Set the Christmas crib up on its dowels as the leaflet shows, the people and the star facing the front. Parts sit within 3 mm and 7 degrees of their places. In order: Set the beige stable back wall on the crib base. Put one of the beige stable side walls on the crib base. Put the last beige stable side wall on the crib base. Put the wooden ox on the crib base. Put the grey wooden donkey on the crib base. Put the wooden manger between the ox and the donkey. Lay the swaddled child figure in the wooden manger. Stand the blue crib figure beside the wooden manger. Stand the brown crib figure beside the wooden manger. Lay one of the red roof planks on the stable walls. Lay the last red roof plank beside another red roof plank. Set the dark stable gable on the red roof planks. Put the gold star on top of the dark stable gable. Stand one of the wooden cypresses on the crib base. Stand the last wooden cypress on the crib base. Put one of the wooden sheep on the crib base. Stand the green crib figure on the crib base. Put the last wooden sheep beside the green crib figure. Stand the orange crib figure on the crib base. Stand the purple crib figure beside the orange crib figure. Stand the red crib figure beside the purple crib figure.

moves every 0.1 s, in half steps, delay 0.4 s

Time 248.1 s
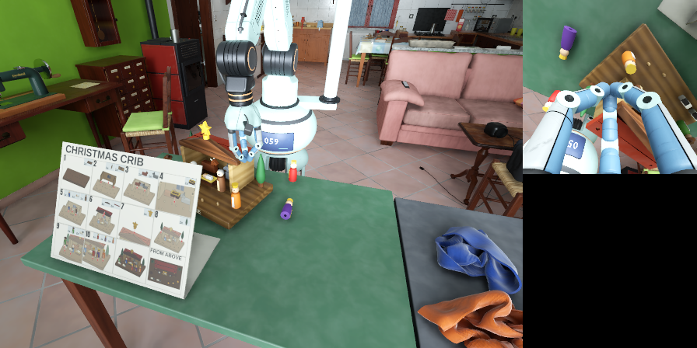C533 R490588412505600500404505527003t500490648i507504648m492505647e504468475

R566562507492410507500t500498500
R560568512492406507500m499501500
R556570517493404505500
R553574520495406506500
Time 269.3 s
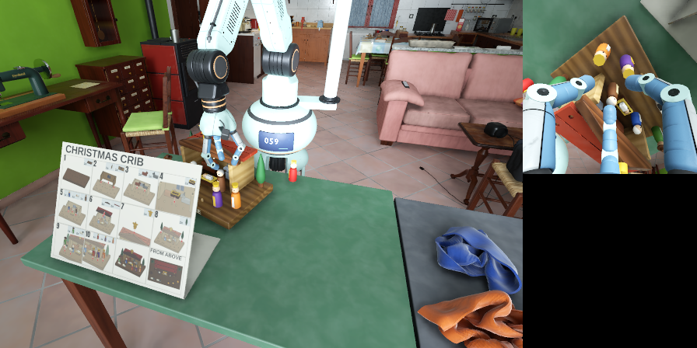C533 R475593414507600500400507506042t500471646i525515647m475514647e495472471

R551508536498394493500
R549508534498394493500
R551510536499394492500
R550512537499392492500
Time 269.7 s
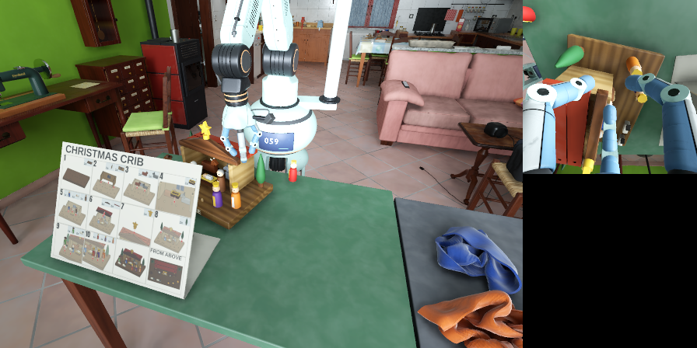C533 R488592422507600503427507432042t500471646i525515647m475514647e502467476

R546512539499394489500
R547512540497394488500
R549514542497392488500
R546514542498394486500
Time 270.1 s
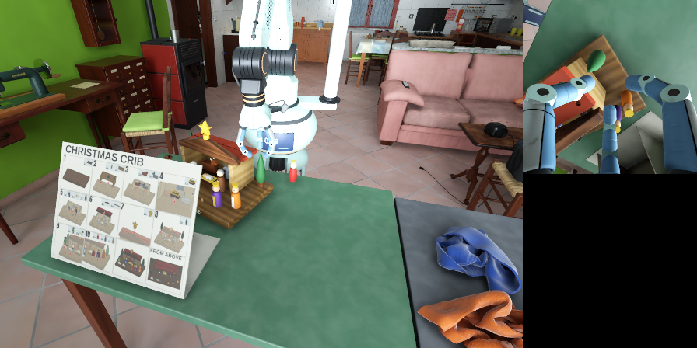C533 R499594430507599508498508400042t500471646i525515647m475514647e506465478

R546516545498394486500
R547518548497394485500
R551522551497392482500
R553528553499396482500
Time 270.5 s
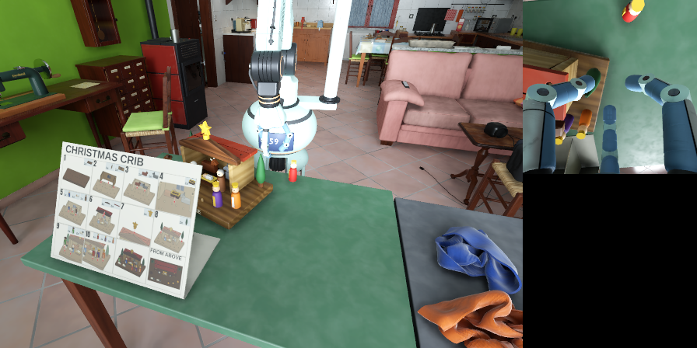C533 R509597439507599512571503429042t500471646i525515647m475514647e510464480

R551538554499400482500
R547548550497410482500
R531552535498434486500
R513548516499462492500
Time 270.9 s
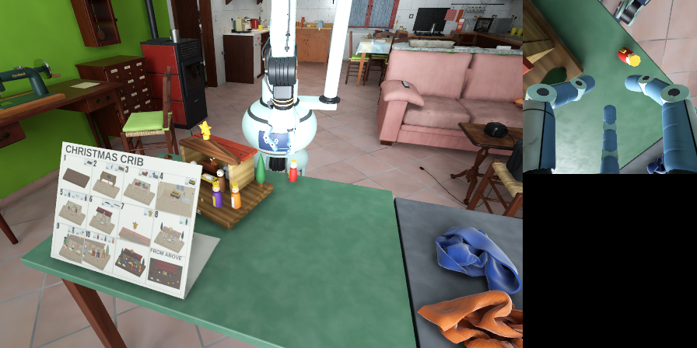C533 R520601449507599516600492501042t500471646i525515647m475514647e515463481

R503530505498482496500
hold
R499500502500500500500
hold
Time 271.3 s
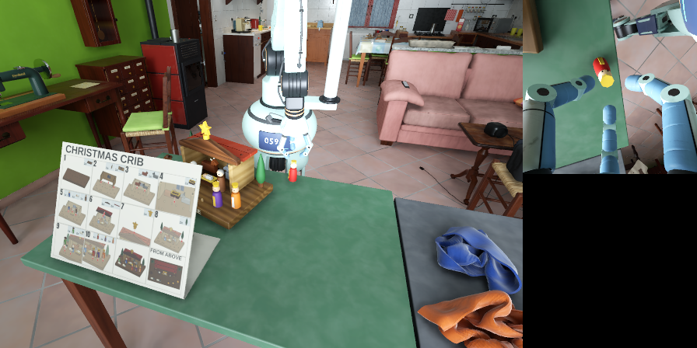C533 R528612459508598519581483556042t500471646i525515647m475514647e519467474

R500502497500502500500
R500520497500506500500
R500540497501512498500
R498552499
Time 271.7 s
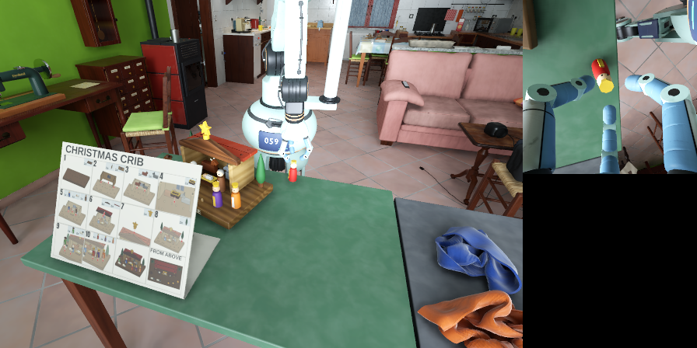C533 R528614459508598519578482560042t500471646i525515647m475514647e520470470

R498554499500504500500
R500546500
R502536501
R500520500
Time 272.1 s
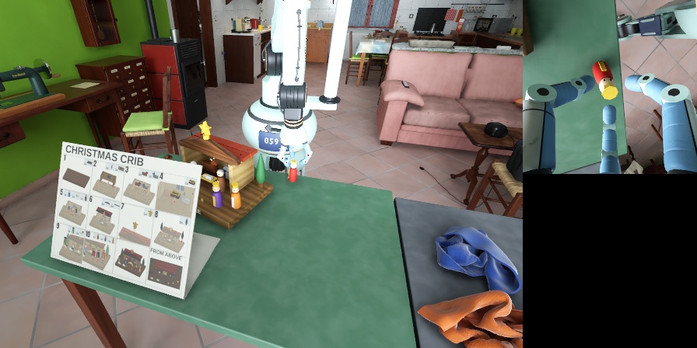C533 R528620459509598519581481555042t500471646i525515647m475514647e520473466

hold
hold
Rt500505500i496497500m504498500
hold
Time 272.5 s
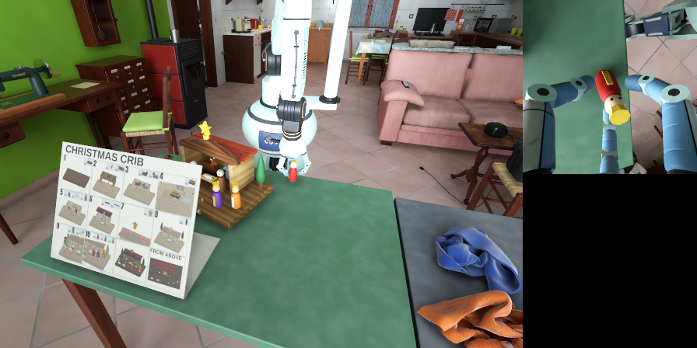C533 R528629459509598519582482555042t500471646i525515647m475514647e520481457

Rt500505500i496497500m504498500
Rt500505500i495497500m504498500
Rt500505500i495498500m504498500
Rt500505500i495498500m504498500
Rt500505500i495497500m504497500
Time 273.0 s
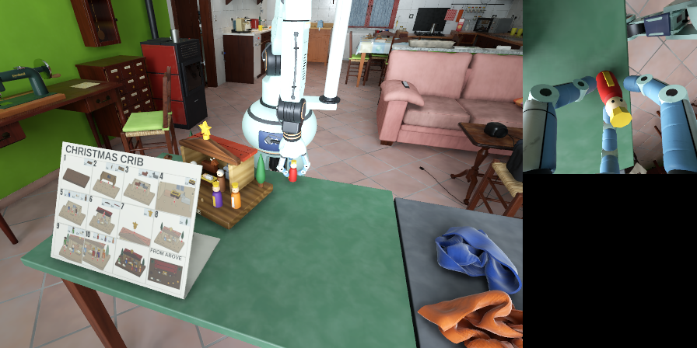C533 R528630458509598519582482555036t500475646i523513647m477513647e520482456

Rt500501500i498499500m501499500
Rt500504498i493496497m506496497
Rt500508496i488493493m512493494
Rt500510495i485492492m515492492
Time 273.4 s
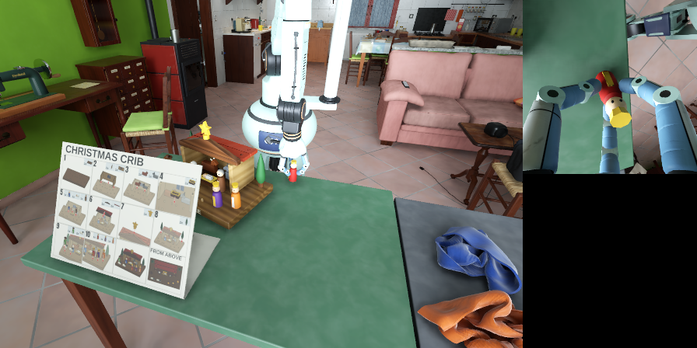C533 R528630458509598519582482555025t500481647i518511647m481511647e520482456

hold
Ri487493493
Rm514493493
Ri487494493
R500496500
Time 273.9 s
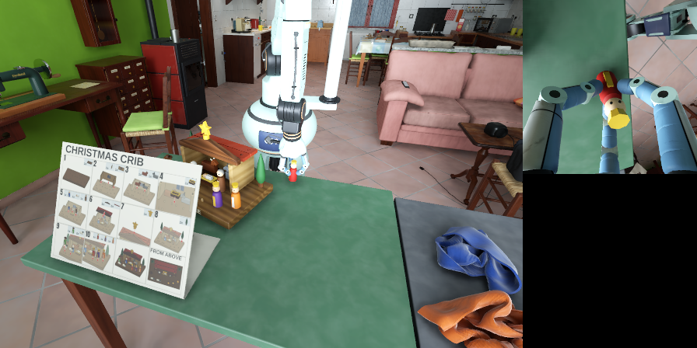C533 R528630458509598519582482555022t500482646i517509646m482510646e520482456

R500480500502502501500
R498460499500510503500
R488436493501530508500
R474422484504554514500
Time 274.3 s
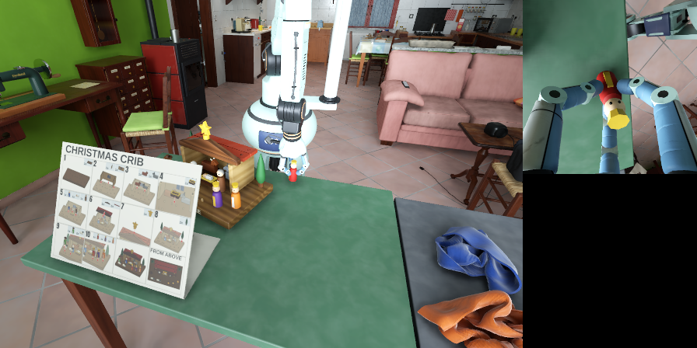C533 R528630458509598519582482555022t500482646i516509646m482510646e520482456

R459414475506576518500
R448414466505594522500
R445420463506602525500
R445428463506604525500
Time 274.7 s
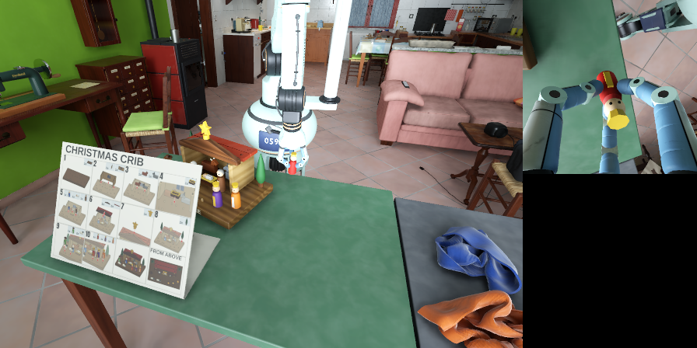C533 R526619457508598518590485541022t500482646i516509646m482510646e519475464

R445436463504604524500
R446444465503604525500
R445448463501604524500
R445452463500602523500
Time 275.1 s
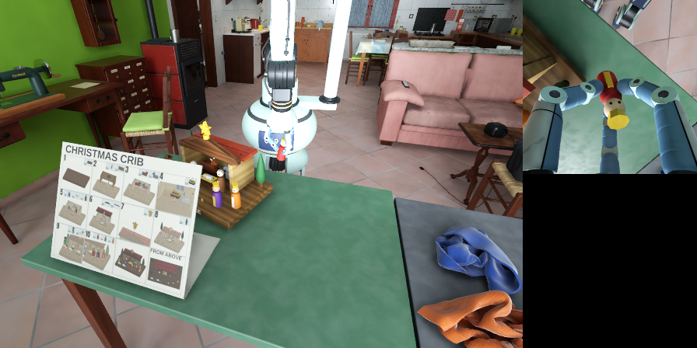C533 R515601450505598517596500473022t500482646i516509646m482510646e514464479

R445458463500604523500i487495494m515493493
R445466463500602523500
R442472461497604523500
R440480460495602522500
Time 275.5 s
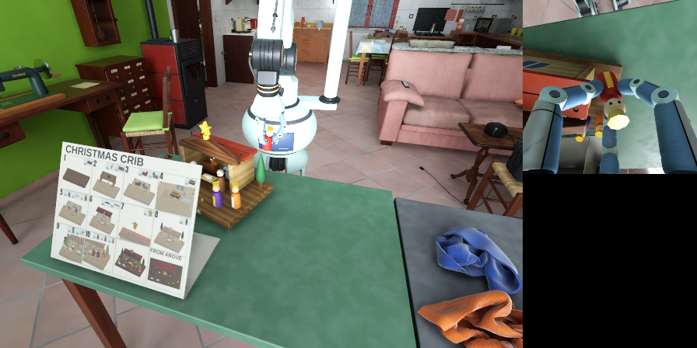C533 R503589443501599516548513413022t500482646i516509646m482510646e511460487

R438488458495602522500
R434496457494606523500
R433506459492606522500
R432514461491604521500
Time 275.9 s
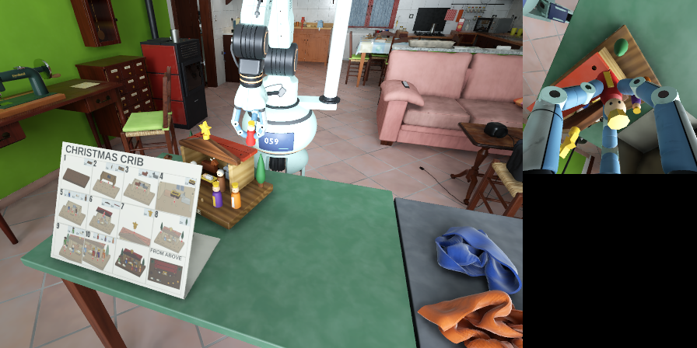C533 R491581434498599515472514405022t500483646i516509646m482510646e509460487

R430522462489602520500
R429530467489602520500
R430544469488606521500
R434560473488606521500
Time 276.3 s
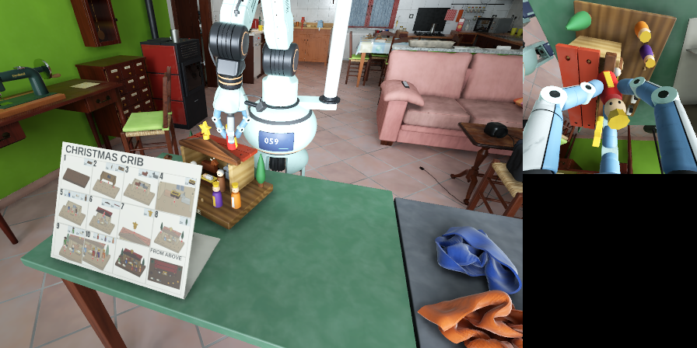C533 R476581425494599514412502453022t500483646i516509646m482510646e504464481

R447580480487604520500
R462596487485598519500i486496494
R477598494486584517500
R490590497490566512500
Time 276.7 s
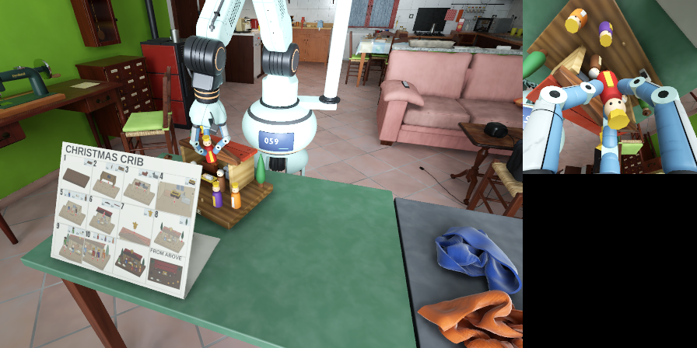C533 R459591418490599513408486537022t500483646i516509646m482510646e494474470

R497572500491540508500
R500552500495520503500
R502526501
hold
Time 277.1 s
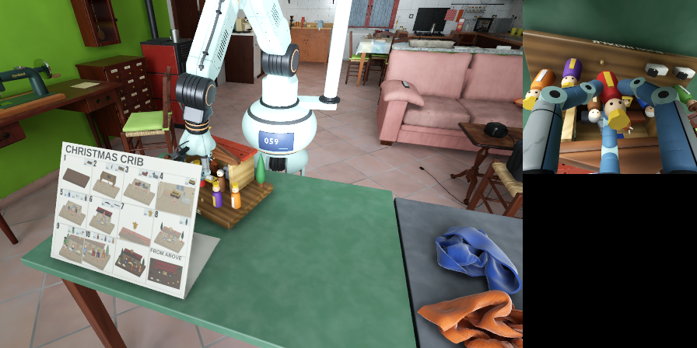C533 R453609416487598512446483582022t500483646i516510646m482510646e489482462

hold
hold
R501502498502502501500
R501504498503504500500
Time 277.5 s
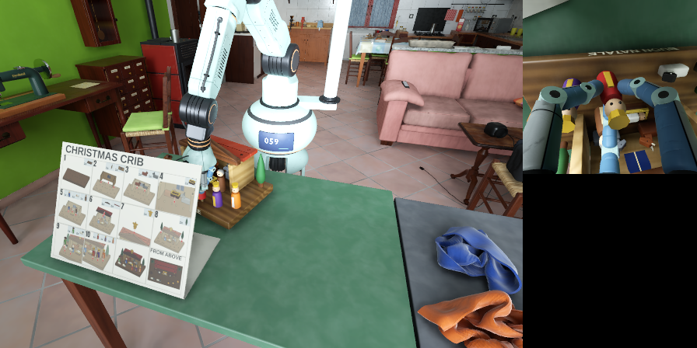C533 R453618416487598511459484590022t500483646i516510646m482510646e486489457

R501506498
R500506500
R500508500
R500508500
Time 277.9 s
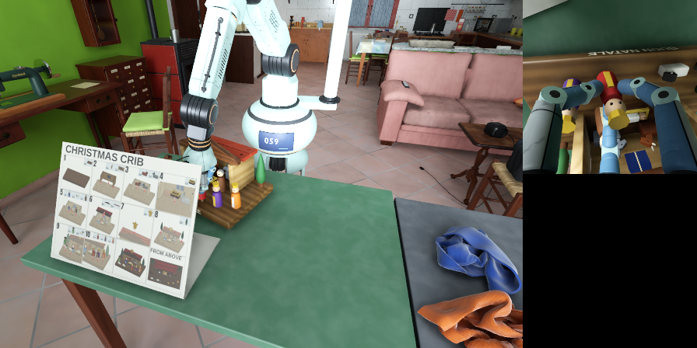C533 R453618415486598512460484590022t500483646i516510646m482510646e486489457

R500508500
R500508500
R500508500
R500508500m516494492
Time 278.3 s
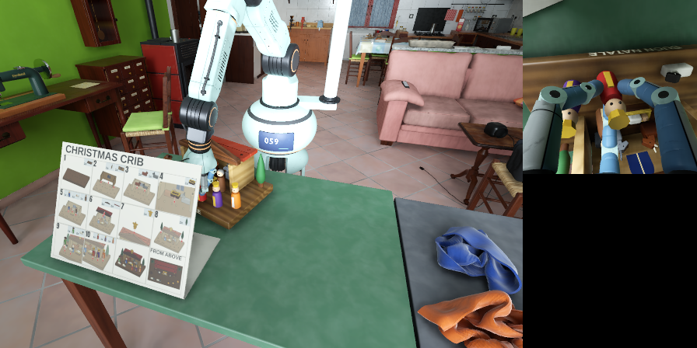C533 R453620416487598512460483590022t500483646i516510646m482510646e486490456

hold
hold
hold
Rt500504498i493498497m508496496
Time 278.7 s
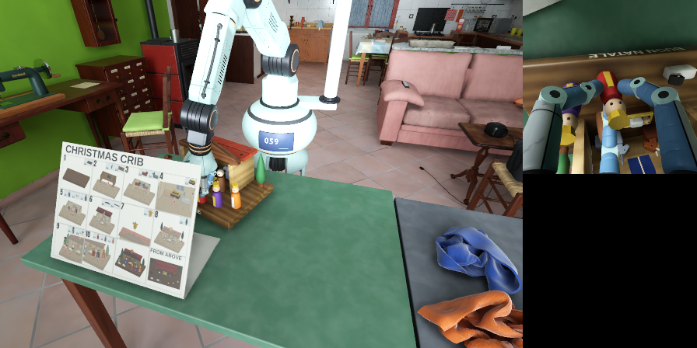C533 R453621415487598512460484590022t500483646i516510646m482510646e486491455

Rt500499500i499500500m500499500
Rt500498500i502501500m498501500
Rt500496500i503502500m497502500
Rt500492500i507504500m494504500
hold
Rt500495501i504502500m497502500
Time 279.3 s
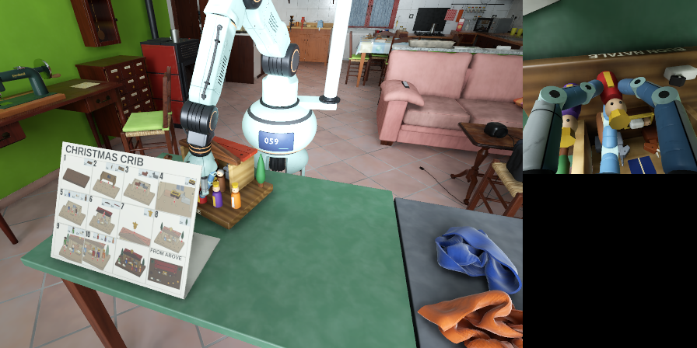C533 R453622416487598512460484590024t500482646i517510646m481511647e485492455

hold
hold
Rt500499500
hold
